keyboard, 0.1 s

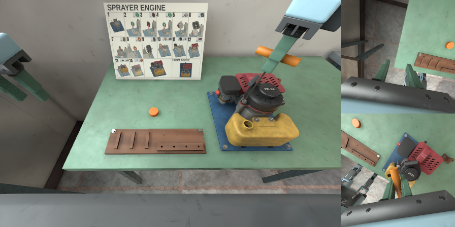R 216 158 244, 0 100 0, 67 0 74, 15. L -320 209 202, 0 100 0, 100 0 0, 44. Base. Head 0 54. Camera 397, 0 81 58, 100 0 0

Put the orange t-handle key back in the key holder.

R> r2 x15
